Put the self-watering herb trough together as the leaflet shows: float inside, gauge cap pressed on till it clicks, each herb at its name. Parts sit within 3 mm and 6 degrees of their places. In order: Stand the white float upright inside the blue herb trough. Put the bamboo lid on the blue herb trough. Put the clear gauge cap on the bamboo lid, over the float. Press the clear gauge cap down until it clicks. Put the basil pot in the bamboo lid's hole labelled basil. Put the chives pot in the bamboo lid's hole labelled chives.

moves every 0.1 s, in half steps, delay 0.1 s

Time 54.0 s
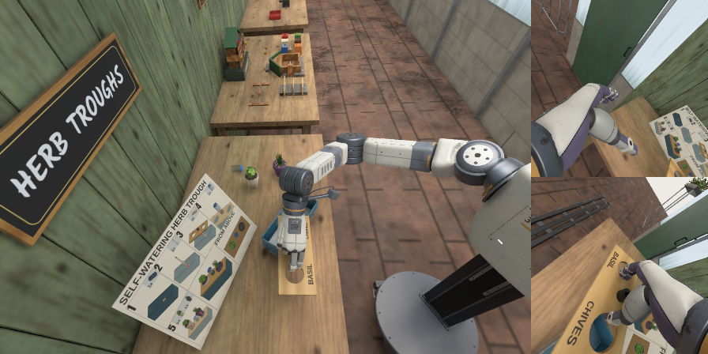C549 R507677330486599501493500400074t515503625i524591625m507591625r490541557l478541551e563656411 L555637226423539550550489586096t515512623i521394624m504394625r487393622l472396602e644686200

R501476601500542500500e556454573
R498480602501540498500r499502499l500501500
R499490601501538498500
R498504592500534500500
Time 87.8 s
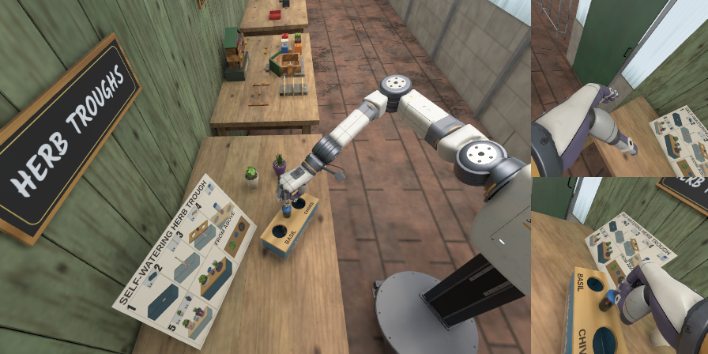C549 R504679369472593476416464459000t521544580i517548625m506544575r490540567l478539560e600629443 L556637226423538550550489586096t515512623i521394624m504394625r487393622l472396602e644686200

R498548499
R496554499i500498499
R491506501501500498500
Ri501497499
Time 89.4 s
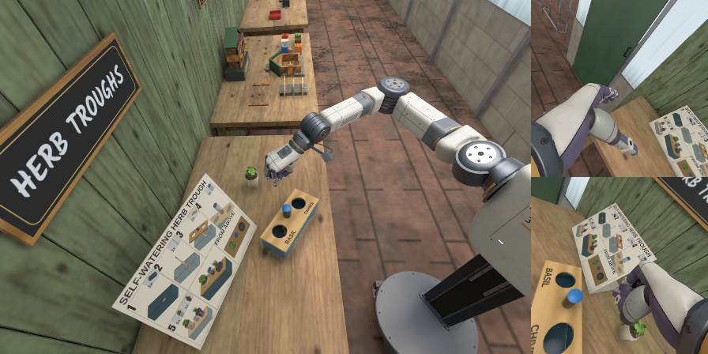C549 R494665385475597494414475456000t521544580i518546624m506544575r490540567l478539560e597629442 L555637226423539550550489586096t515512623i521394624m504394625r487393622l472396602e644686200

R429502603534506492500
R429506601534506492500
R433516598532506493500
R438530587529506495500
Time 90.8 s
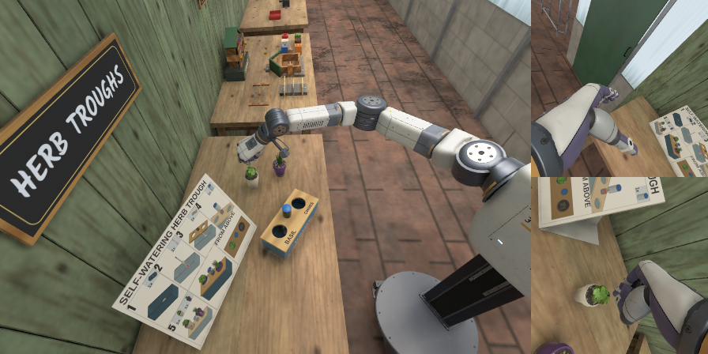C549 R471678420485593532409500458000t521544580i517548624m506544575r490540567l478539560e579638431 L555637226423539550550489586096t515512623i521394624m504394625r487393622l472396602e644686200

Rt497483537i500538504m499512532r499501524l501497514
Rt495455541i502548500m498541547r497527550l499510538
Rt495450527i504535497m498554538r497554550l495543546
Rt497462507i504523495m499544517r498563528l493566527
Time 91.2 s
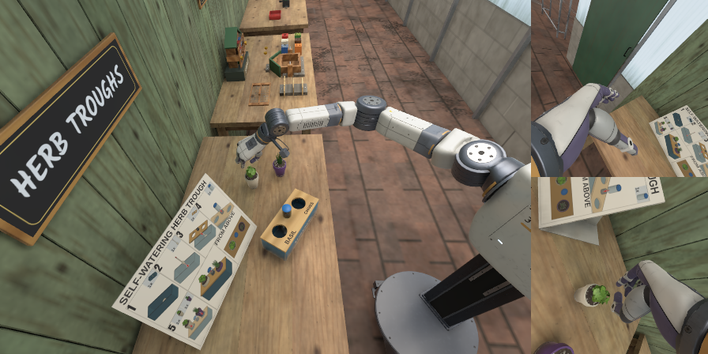C549 R471678420485593532409500458025t518529616i517583629m505555608r489542594l478536577e579638431 L555637226423539550550489586096t515512623i521394624m504394625r487393622l472396602e644686200

Rt499481498m500524502l496551506
Rm500513499r500519498l499526493
Rr500507499l500509496
hold
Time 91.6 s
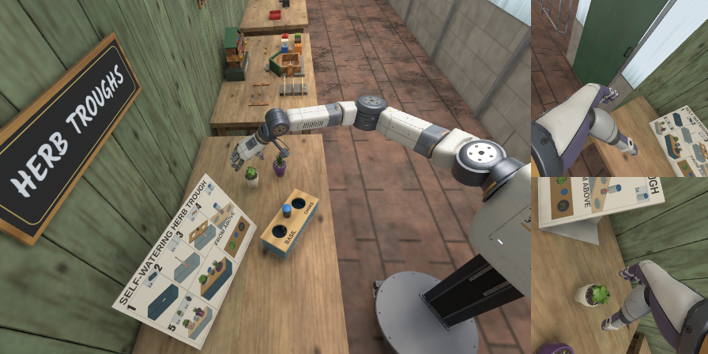C549 R471678420485593532409500458096t515489623i521601626m504602625r487604622l472600605e579638431 L555637226423539550550489586096t515512623i521394624m504394625r487393622l472396602e644686200

hold
hold
R500514500t500510501i500496500m500492500r500493500l500496502
R500528500i500491500m500487500r500488500
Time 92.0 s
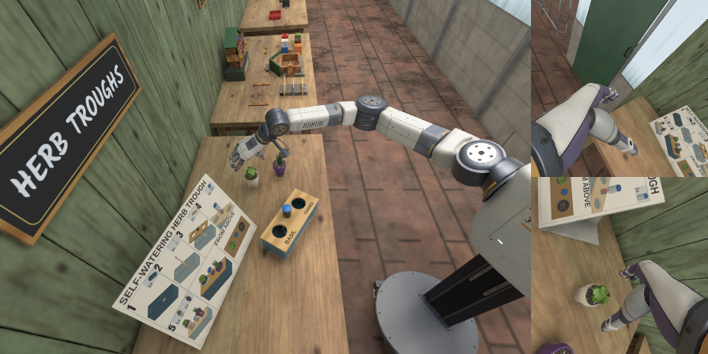C549 R471678420485593532409500458096t515488623i521602626m504606625r487607622l472603603e579638431 L555637226423539550550489586096t515512623i521394624m504394625r487393622l472396602e644686200

R500546500r500489500l500495502
R500556500t500505500r500496500l500497502
R500560500r500497500
R500556500
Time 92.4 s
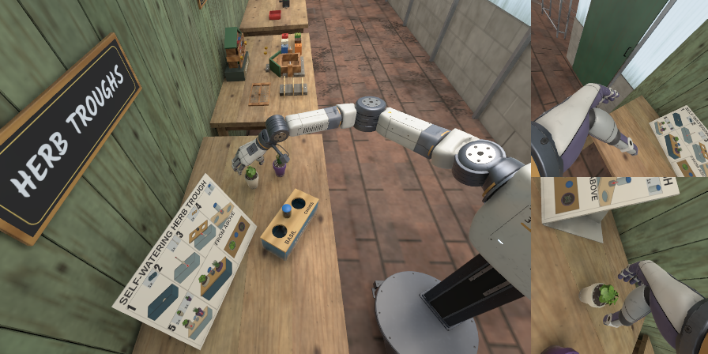C549 R471686420485593532409500458079t515499624i521592626m504594625r487595622l473594607e579639431 L555637226423539550550489586096t515512623i521394624m504394625r487393622l472396602e644686200

R500546500
R500538500t499507500i500495500m500494500r500495500l500491502
R500528500t499513500i500489500m500488500r500489500l500489502
R502522501t500513500i500489500m500488500r500489500
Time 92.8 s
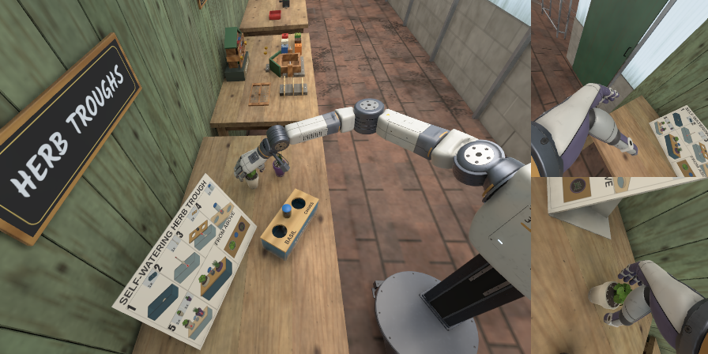C549 R471696420485593532409500458075t515502624i521591626m504592625r487593622l473592608e579641431 L555637226423539550550489586096t515512623i521394624m504394625r487393622l472396602e644686200

R500512500t500510500i500489500m500489500r500489500l500494500
R500504500t500504500i500499500m500499500r500494500
Rt501508500i500498500m500501500
Rt501513499i500497500m500500499
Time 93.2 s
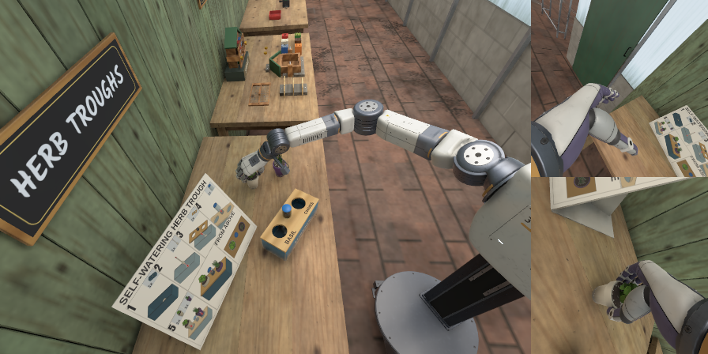C549 R471699420485593532409500458053t515512624i521581626m504580625r487579622l473581609e579642431 L555637226423539550550489586096t515512623i521394624m504394625r487393622l472396602e644686200

Rt501511499
Rt501512498i500492499m500494499r500498500l500497500
R500496500i500491499r500497500
R500478500t501511499
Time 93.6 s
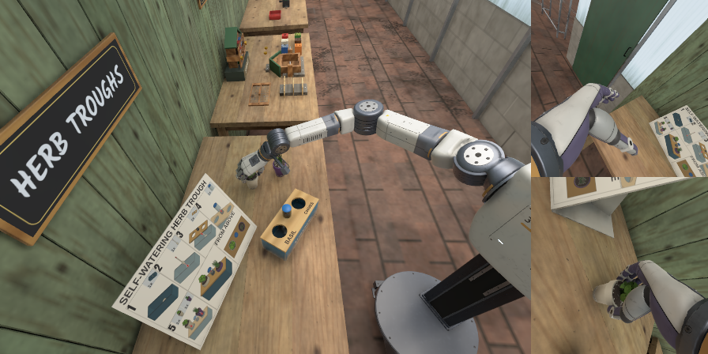C549 R471699420485593532409500458052t515515624i521582626m504582625r487578622l473579609e579642431 L555637226423539550550489586096t515512623i521394624m504394625r487393622l472396602e644686200

R501452496
R506420481502502501500
R515398461502504501500
R526400433
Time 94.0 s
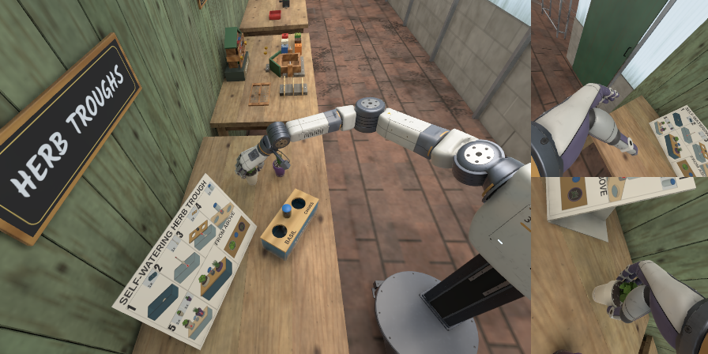C549 R472687417485593533409500458051t515515624i521582625m504581625r487576622l473578609e579640431 L555637226423539550550489586096t515512623i521394624m504394625r487393622l472396602e644686200

R535418412500504500500
R540440397500506500500
R541454391500506500500
R543468386500504500500e478498484
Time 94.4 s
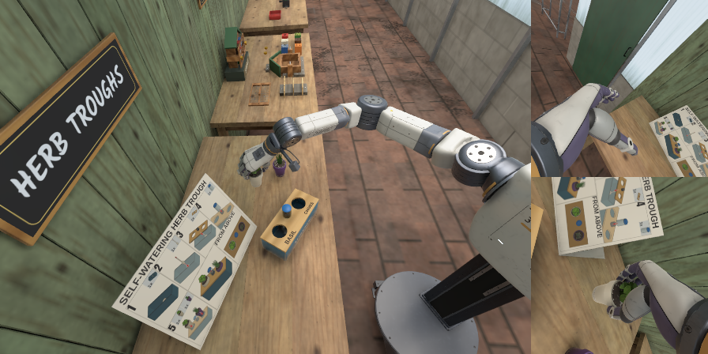C549 R479671399486593534408500462051t515515624i521581625m504581625r487576622l473578609e580638432 L555637226423539550550489586096t515512623i521394624m504394625r487393622l472396602e644686200

R544474382500504500500
R545478380502504501500
R545482380500506500500
R544492384500504500500
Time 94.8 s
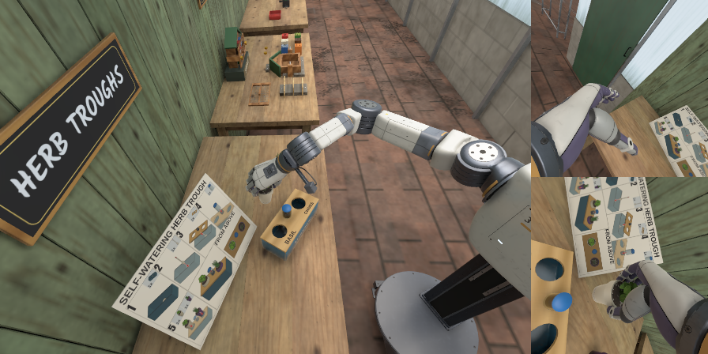C549 R488666375486593535406499465051t515515624i521581625m504581625r487576622l473578609e574638427 L555637226423539550550489586096t515512623i521394624m504394625r487393622l472396602e644686200

R541504391500504500500
R533526416
R523544442500502500500
R511546472
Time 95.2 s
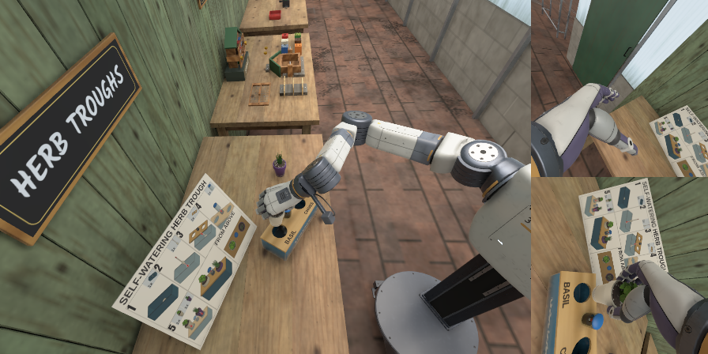C549 R496669355487593535406499467051t515515625i521581625m504581625r487576622l473578609e565642418 L555637226423539550550489586096t515512623i521394624m504394625r487393622l472396602e644686200

R505536491
R500520500
hold
Rt499512498m501496500
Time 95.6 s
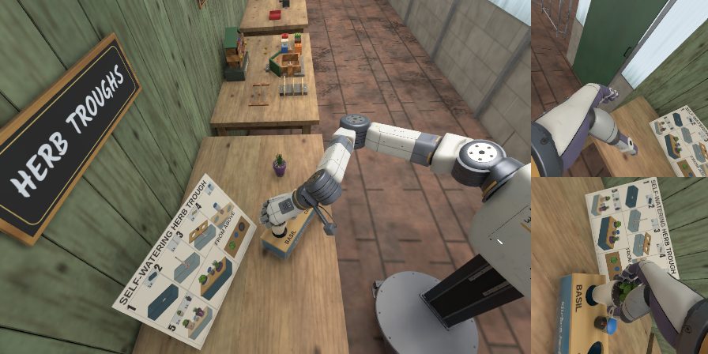C549 R497675353487593535405499467051t515515625i521581625m504581625r487576622l473578609e564645416 L555637226423539550550489586096t515512623i521394624m504394625r487393622l472396602e644686200

hold
R499502502
R501514504501500498500e501494503
R503528505
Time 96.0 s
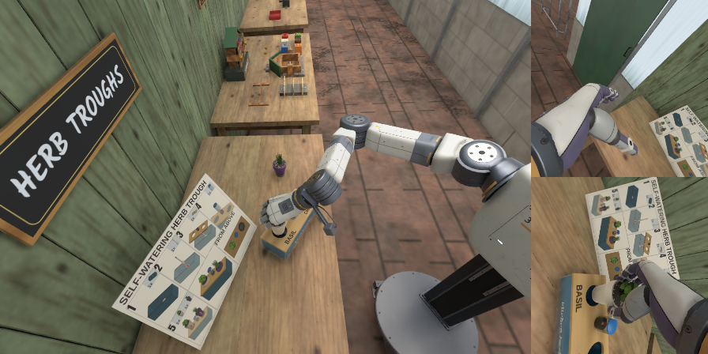C549 R497676353487593535405499467052t514515624i521582625m504581625r487576622l473578609e564645416 L555637226423539550550489586096t515512623i521394624m504394625r487393622l472396602e644686200

R501542503
R501554503t501512498
R499550502
R500540500
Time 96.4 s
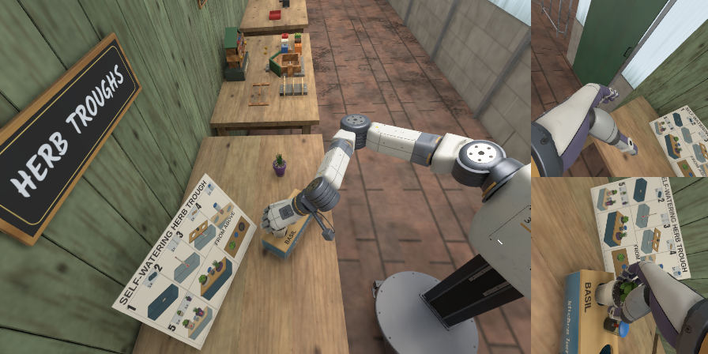C549 R497685353488593536405500467052t514515624i521582625m504581625r487576622l473578609e565646417 L555637226423539550550489586096t515512623i521394624m504394625r487393622l472396602e644686200

R500530500
R500522500t501509499i499494499m500496499
R500512500t500503500i500498500m500499500
Rt500499500i500501500m500501500r500501500l500501500
